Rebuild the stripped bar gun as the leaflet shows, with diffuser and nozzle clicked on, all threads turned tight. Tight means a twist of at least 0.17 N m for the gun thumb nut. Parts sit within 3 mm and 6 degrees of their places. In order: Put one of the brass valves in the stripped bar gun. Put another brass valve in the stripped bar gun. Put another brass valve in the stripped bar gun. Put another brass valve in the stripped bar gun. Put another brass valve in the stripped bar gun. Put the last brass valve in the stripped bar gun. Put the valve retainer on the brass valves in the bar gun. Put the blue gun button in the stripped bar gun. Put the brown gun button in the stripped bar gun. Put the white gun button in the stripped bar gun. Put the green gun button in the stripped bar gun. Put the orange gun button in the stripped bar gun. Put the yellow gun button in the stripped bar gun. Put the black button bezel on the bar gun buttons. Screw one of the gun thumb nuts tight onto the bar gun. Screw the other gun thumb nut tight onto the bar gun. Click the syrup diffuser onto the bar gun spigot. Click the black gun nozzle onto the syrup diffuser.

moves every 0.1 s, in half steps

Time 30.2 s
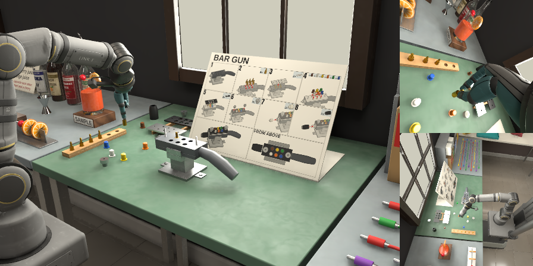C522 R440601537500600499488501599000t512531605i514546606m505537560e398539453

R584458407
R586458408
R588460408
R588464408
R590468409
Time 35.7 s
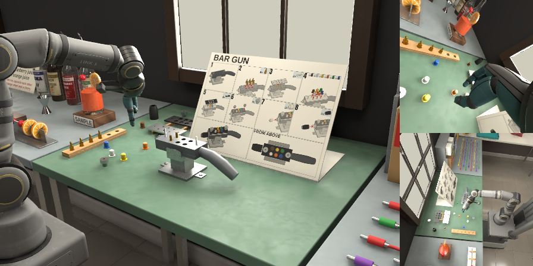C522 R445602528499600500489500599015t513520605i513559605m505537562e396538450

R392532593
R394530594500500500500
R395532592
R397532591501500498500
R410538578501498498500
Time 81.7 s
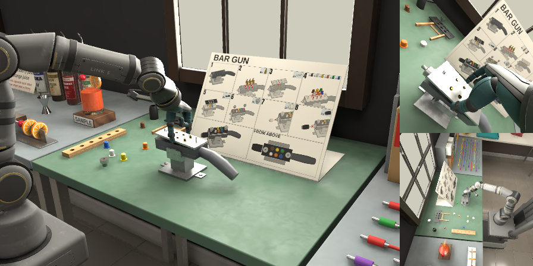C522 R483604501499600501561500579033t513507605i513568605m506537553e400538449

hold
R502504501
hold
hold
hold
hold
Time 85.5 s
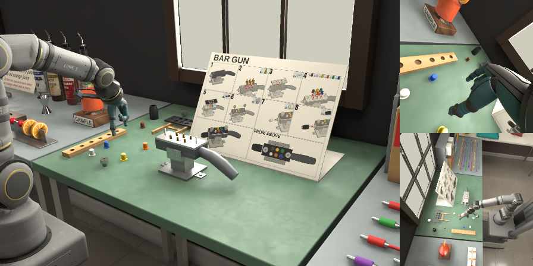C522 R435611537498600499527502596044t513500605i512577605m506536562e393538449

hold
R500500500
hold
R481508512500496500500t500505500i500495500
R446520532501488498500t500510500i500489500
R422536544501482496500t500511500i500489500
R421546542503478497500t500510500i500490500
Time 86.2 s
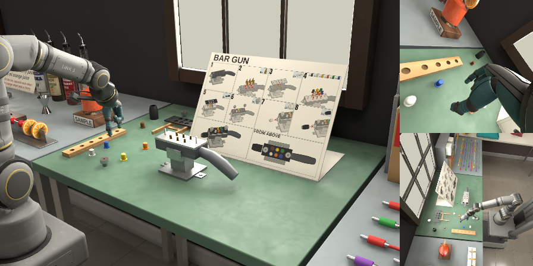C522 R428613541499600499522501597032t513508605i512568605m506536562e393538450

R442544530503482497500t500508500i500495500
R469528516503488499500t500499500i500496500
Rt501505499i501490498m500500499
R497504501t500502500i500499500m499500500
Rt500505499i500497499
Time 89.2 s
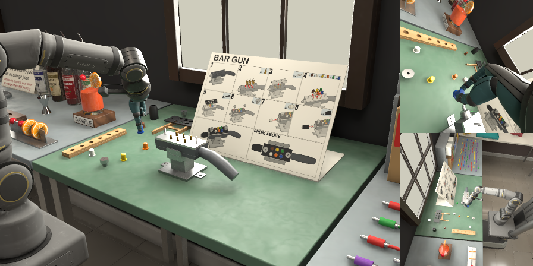C522 R456600513500600499498501600005t512525605i513547606m505537555e394537445

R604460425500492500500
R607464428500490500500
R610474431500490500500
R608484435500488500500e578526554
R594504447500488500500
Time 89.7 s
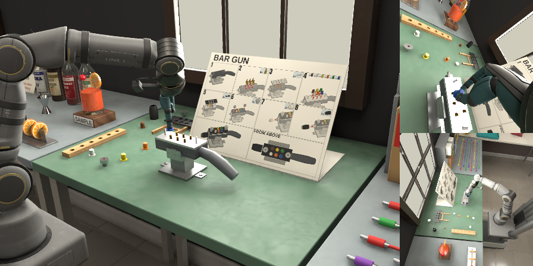C522 R478594498500600500491500600005t512525605i513547606m505537555e406540453

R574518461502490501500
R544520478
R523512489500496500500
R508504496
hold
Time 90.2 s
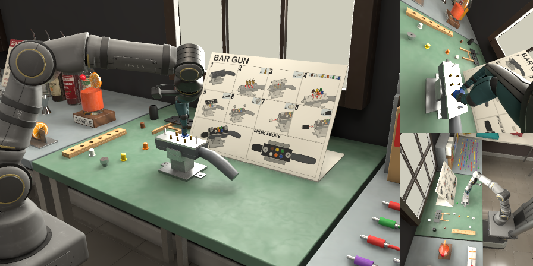C522 R486597494500600500487500599005t512525605i513547606m505537555e415544458

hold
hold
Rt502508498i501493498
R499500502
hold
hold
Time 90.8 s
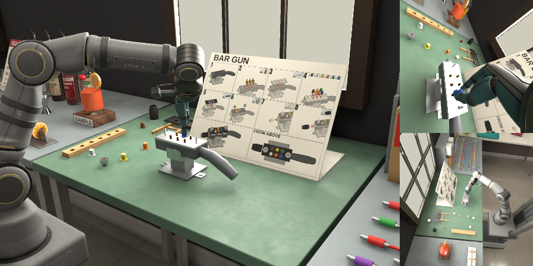C522 R486597494500600500487500599004t513525605i513548606m505537555e415544458

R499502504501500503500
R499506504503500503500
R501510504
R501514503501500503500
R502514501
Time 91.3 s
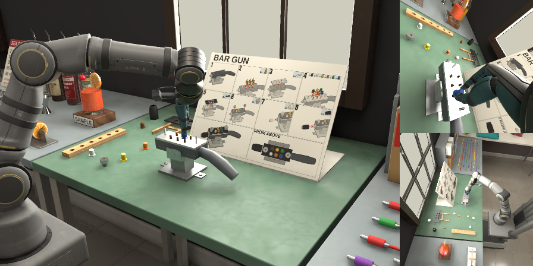C522 R485598495498600501487499599004t513525605i513548606m505537555e416544459

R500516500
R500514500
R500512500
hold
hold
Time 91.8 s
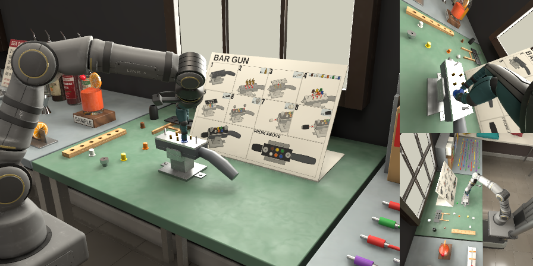C522 R485601495498600501487499599004t513525605i513548606m505537555e416545459

hold
hold
Rt500504499i500496499
Rt499500500i500499500
R502498501t500499500i500501500
R502494501t500498500i500501500
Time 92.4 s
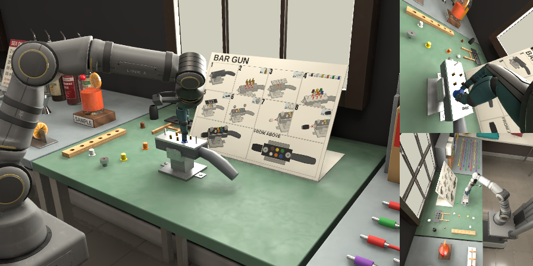C522 R485601495498600501487499599006t513524605i513549607m505537555e416545459

R500486500t501498500i500502500
R499476504t501497500i500503500
R489468524501500498500t500493500i499510499m500500502
R479468552t499490500i499513499
R466480583499500497500t499493500m500498504
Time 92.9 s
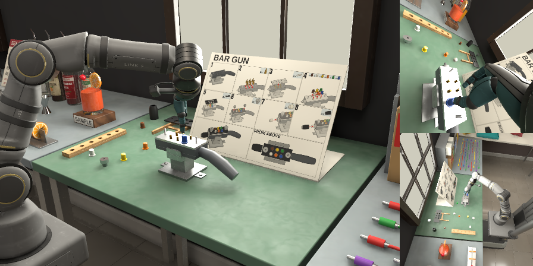C522 R484596498499600501487499599017t513517605i513557606m506537557e415544459

R458496606t499498499m500499504
R451510618499500497500m500500504
R449518624
R447526623t500501500
R448530622m500500501
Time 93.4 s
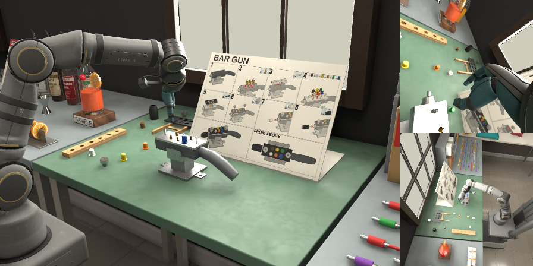C522 R475598521500600500487500599022t512516604i512563606m506537562e411544463

R446532621
R446534621501502498500
R444534620
R442534619
R443534618
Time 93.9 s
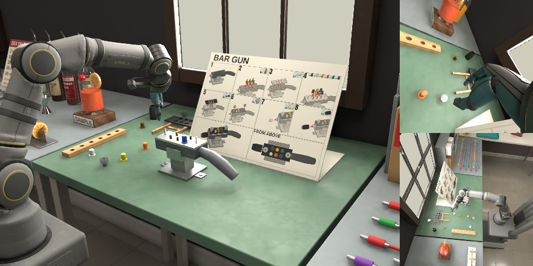C522 R462605549501600500488500599021t513516604i512563606m506536562e410547472

R443532618e493534561
R443532618
R441532617
R441534617
R440536612
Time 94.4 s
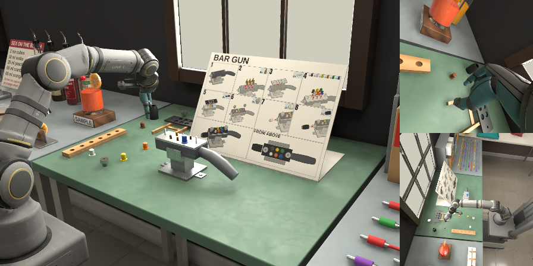C522 R451612571501600500488500599021t513516604i512563606m506536562e409555485

R450542597
R460542575501500503500
R476532544
R488516521
hold
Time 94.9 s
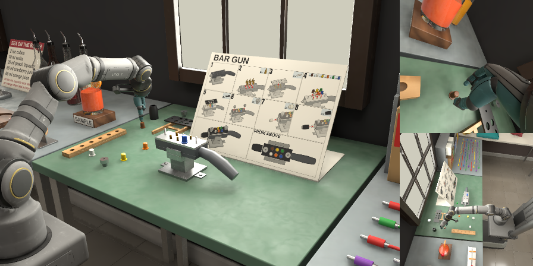C522 R443619585500600500488500599021t513516604i512563606m506536562e409564494

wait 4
R503498499
R503498497
hold
hold
hold
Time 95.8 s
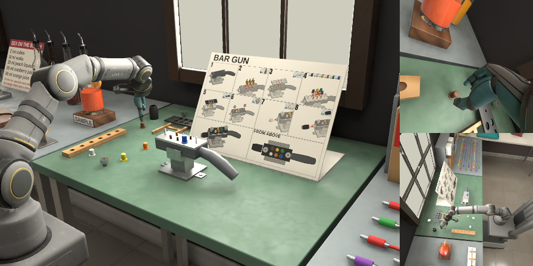C522 R444619585500600500488500599021t513516604i512563606m506536562e409564493

R501512498t500502500i500495500
R501524498t500505500i500493500
R501532498i500493500
R503530499t500504500i501493500
R502518501t500504500i501493500
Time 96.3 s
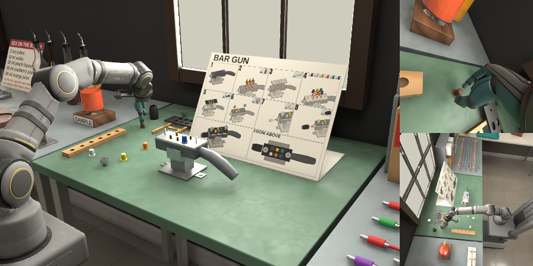C522 R444623585500600500488500599013t513521604i512556606m506536562e409565494

Rt500504500i501493500
Rt500504500i501493500
Rt500504500i501493500
Rt500505500i501493499
Rt500503499i500495498
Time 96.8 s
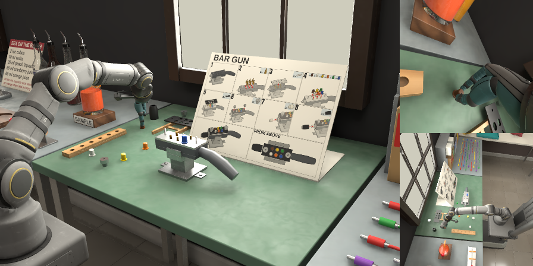C522 R444624585500600500488500599005t513524605i514548607m506536562e409565494

R501498498t501506498i501493497m500500498
R502492494i501494498m500500497
R509474480i501495498
R521458459501500498500m500500497
R536448430
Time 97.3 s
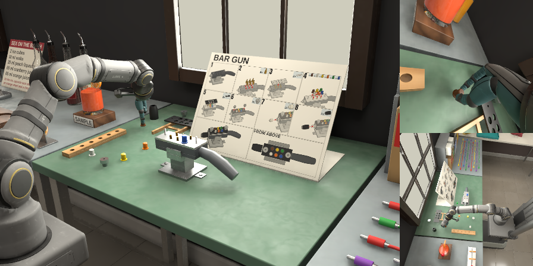C522 R445621583500600500488500599005t513525604i514547606m506537559e409563492

R546448406
R554452392t500505499i501494498m500500498
R556456384e497448437
R555458382
R553460381
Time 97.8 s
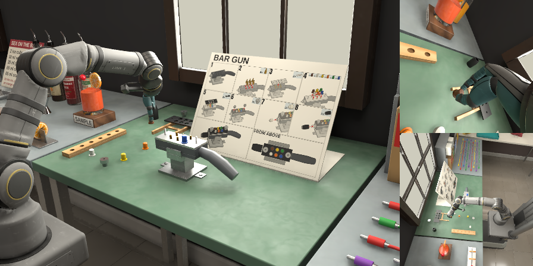C522 R456611559501600501488499599005t513525604i514547606m506537556e409551479

R553458383
R553458383
R553456383
R551456382
R551454382
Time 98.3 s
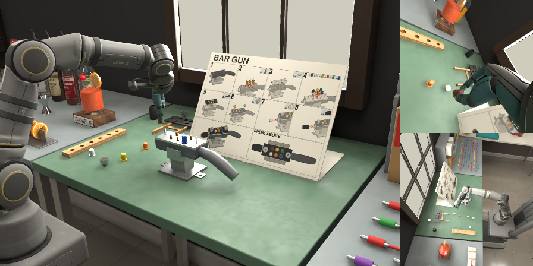C522 R467602535501600501488499599005t513525604i514547606m506537556e408545467

R550454384
R552454385
R551458387
R549468394
R541484409499498502500
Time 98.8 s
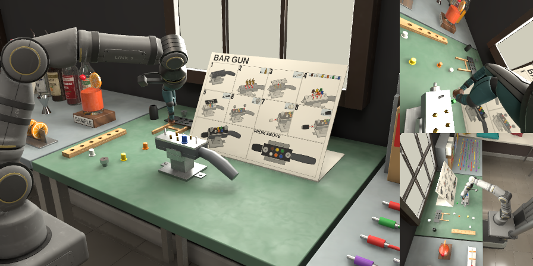C522 R477594512501600501488499599005t513525604i514547606m506537556e409542460

R528506440
R515520469
R506522489
hold
hold
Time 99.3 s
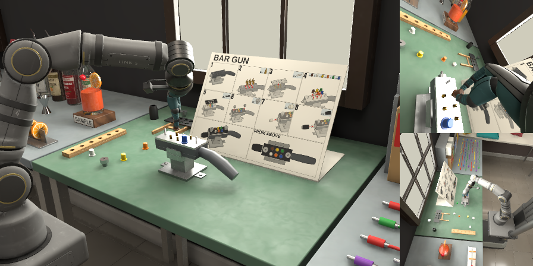C522 R480596506500600501487499599005t513525604i514547606m506537556e411543459

hold
hold
Rt501506498
hold
R499500502
hold
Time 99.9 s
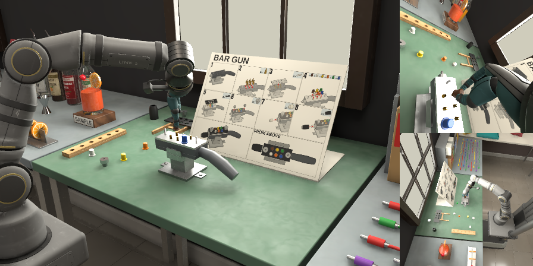C522 R480597506500600500487500599005t513525604i514547606m506537556e411543459

hold
hold
R501500504498500499500
R502500507
R502504507
R501508503
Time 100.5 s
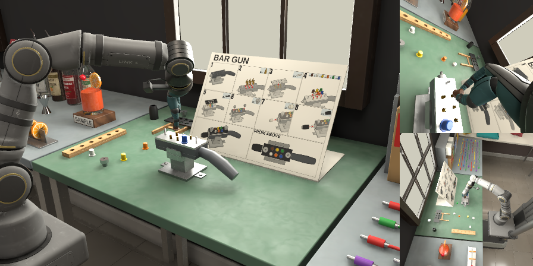C522 R480597507500600500487500599005t513525604i514547606m506537556e412543459

R502512501
R502514501
R502516501
R500516500
R500514500
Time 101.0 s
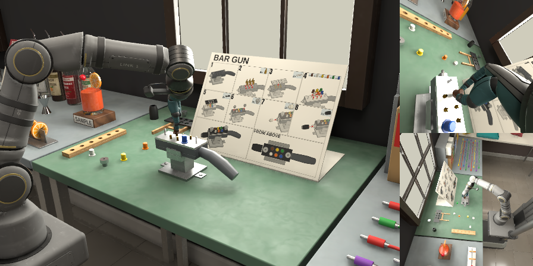C522 R480600507500600500487500599005t513525604i514547606m506537556e412543460

R500510500
hold
R500504500
hold
hold
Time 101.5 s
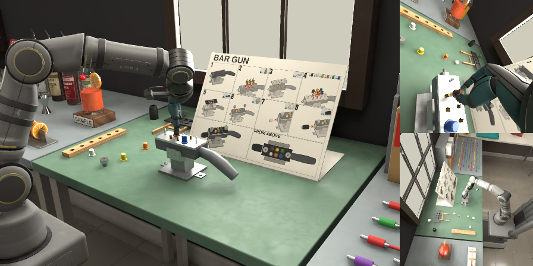C522 R480601507500600500487500599005t513525604i514547606m506537556e412543460

hold
R502498501t501504500i500496499
Rt500501500i500499500
R502496501t500499500i500501500
R501494498
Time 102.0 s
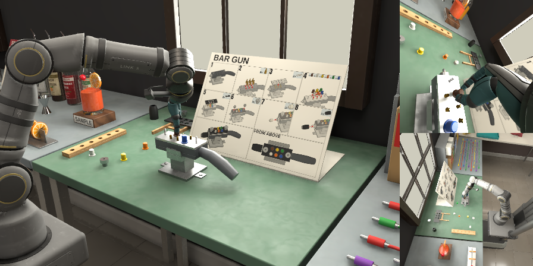C522 R480601507500600500487500599006t513523604i513548606m506537556e412543460

R501486498t500498500i500502500
R496476501500502500500t500498500i500503500
R474470512500514500500t500494500i499507500m500500501
R446470525501528498500t500490500i499513500m500500502
R412486538501540498500t500493500m500501503
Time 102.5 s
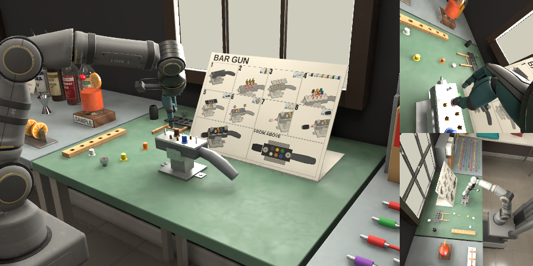C522 R475596509501600500496500600019t513516604i513558606m506537558e408541457

R388508545501546498500t500497500m500501503
R376528549501548498500t500501500m500500504
R372540548501548498500
R374548548500548500500
R377554547502548501500
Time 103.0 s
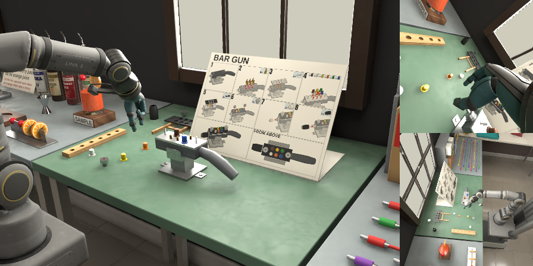C522 R450603519502600499530501595021t513516604i513563606m506537562e391538441

R382562549502548501500
R389568547502546501500
R409572542503544503500
R433570531503540503500
R461552520503528503500
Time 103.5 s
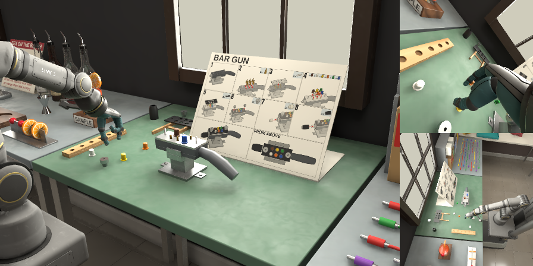C522 R430617527501600499558500581021t513516604i513563606m506537562e384538440

R481528510
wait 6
R503500499
hold
hold
hold
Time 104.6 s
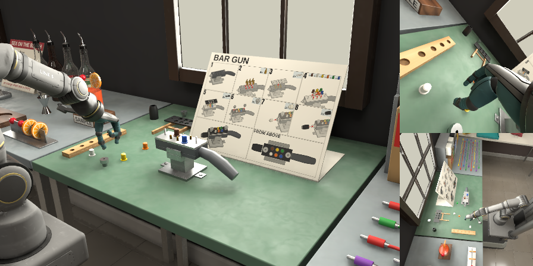C522 R428619528500600500561500579021t513516604i513563606m506537562e384538442

R484496503500502500500
R466492505
R442490509
R430494511
R432502512
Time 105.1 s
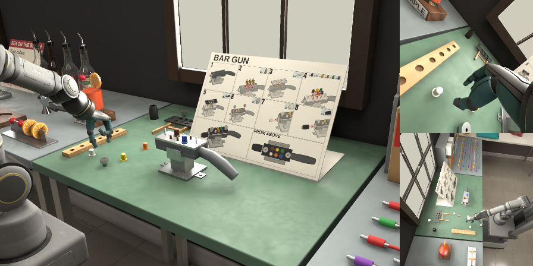C522 R421618529500600500562499578021t513516604i513563606m506537562e381538440

R445508512
R465508509
hold
hold
hold
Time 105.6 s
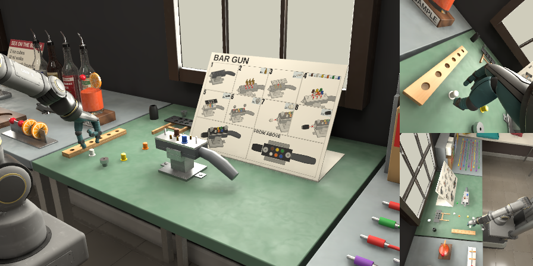C522 R413619531500600500562500578021t513516604i513563606m506537562e379539440

R500500500500498500500
hold
hold
hold
R502512501t500505500i500493499
R502524501
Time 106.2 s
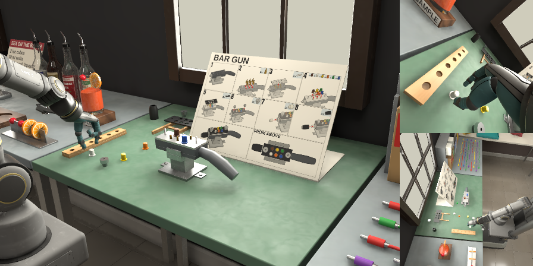C522 R413620531501600500561499579017t513518604i513559605m506537562e379538440

R502532501t500505500i500494500
R503530499t500504500i500495500
R502520501499500502500t500504500i500495500
Rt500504500i501494500
Rt500504500i501495500
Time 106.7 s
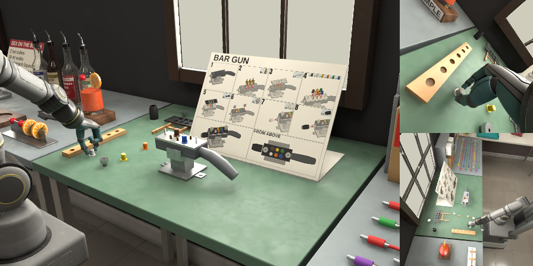C522 R413625531500600500561500579008t513524604i513552605m506537562e381538443

Rt500504500i501495500
Rt500504500i501495500
Rt500502499i500497499
R503496499t500505498i500495497m500500498
R503490499500502500500m500500497
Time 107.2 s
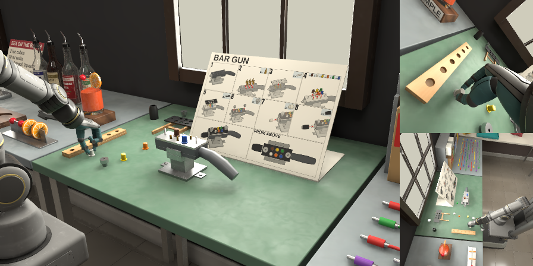C522 R413625531500600500562500579004t513526604i513548605m506537561e381538443

R513468494500510500500t500507499i501493499
R527446489500522500500t501507499m500500497
R553430477500532500500
R574426465500536500500
R594432457500536500500i501493497m500500498
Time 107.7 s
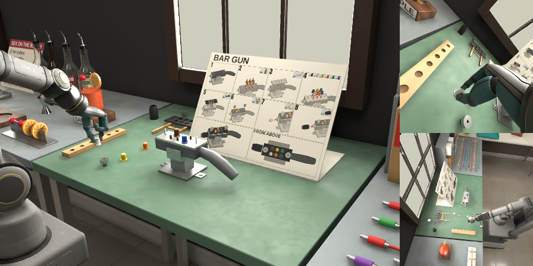C522 R422613527500600500574500567004t513526605i513548606m506537557e378539439

R604440452500536500500
R611448453500534500500
R613452451498534499500
R616456450498532499500
R616458450498532499500
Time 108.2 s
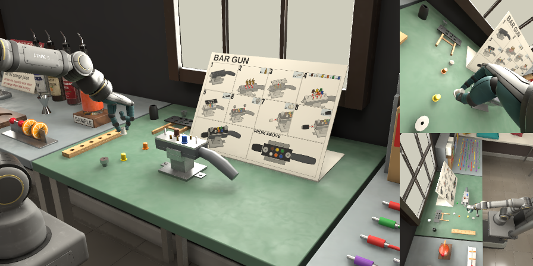C522 R444602517499600500588501547004t513526605i513548605m506537556e378539439

R614458448500532500500
R613458447500532500500
R611456446500532500500
R609460446499532497500
R601474449499534497500
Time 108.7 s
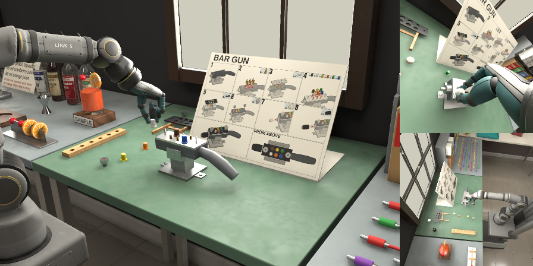C522 R467594506499600500597501526004t513526605i513548605m506537556e385538443

R586492456499534497500
R557512472501524498500
R529526485
R510524495
R503514499500502500500
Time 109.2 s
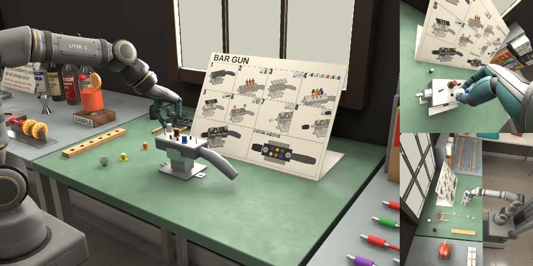C522 R476596501500600500599500513004t513526605i513548605m506537556e390538446

hold
hold
R500500500
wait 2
R502506501502500501500
R504510501
R506514500501500503500
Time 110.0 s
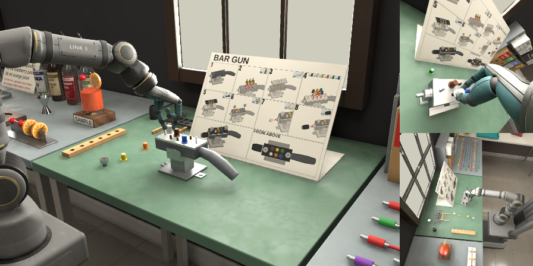C522 R476597501500600501599500513004t513526605i513548605m506537556e390538446

R504516499
R502516501
R500516500
R500514500
R502512501
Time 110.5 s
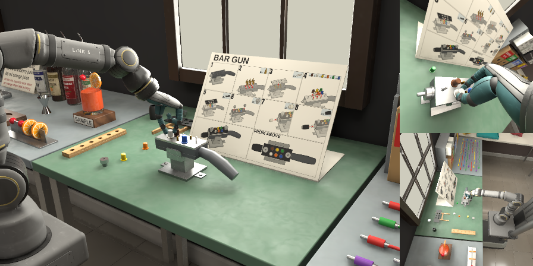C522 R477601501499600501599501513004t513526605i513548605m506537556e391538447

hold
hold
hold
hold
Rt500503499i500497499
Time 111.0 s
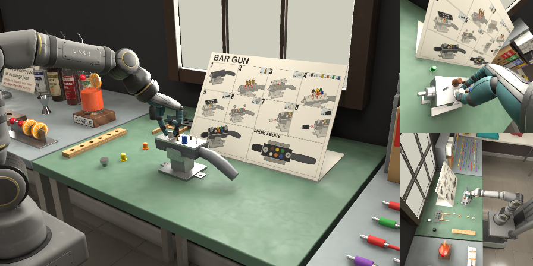C522 R477601501499600501599501513004t513526605i513548605m506537556e392538447

R500498500t500501500i500500501
Rt500499500i500501500
R500494500t500498500i500501499
R502486501t500497500i500502499
R503474499t500497500i499503500
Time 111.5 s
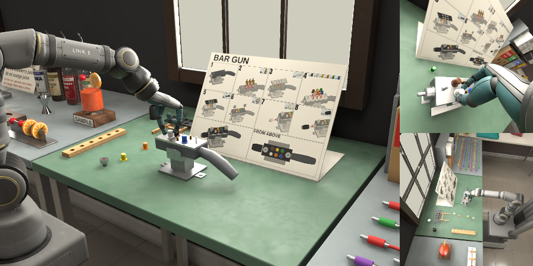C522 R477600501499600501599501513008t512523605i513550605m506537556e391538447

R509466499500502500500t500493500i499510500m500500502
R516458497t500492500i499512500
R522456497499504497500t500495500i500509500
R523454495m499500502
R518466496m499500504
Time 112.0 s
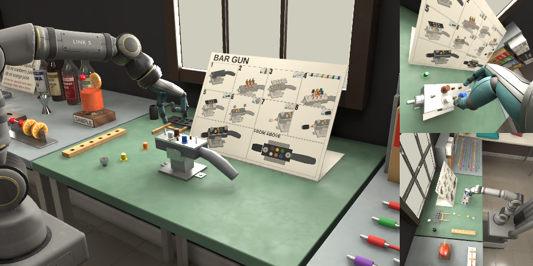C522 R480592501500600501599500511021t512516605i513562606m505537559e392538447

Rm500500504
R504494499
hold
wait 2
B500501500
B501508500
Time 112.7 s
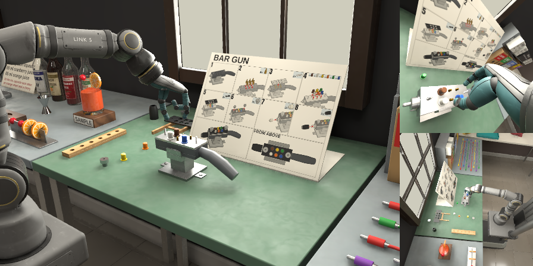C522 R480590501500600501599500511021t512516605i513562606m506537562e392538447

B504522500
R499500504498500499500 B506538500
B508550500
B509556501
B509557501
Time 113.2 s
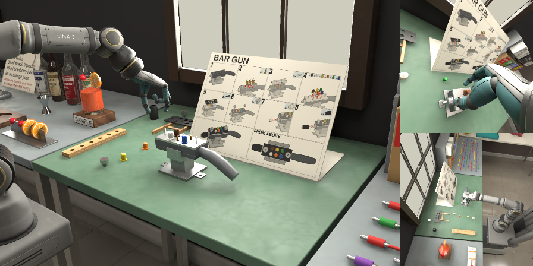C522 R467590516500600500599500511021t512516605i513562606m506537562e379538462

B508554500
B507545500
B505532500
B503516500
hold
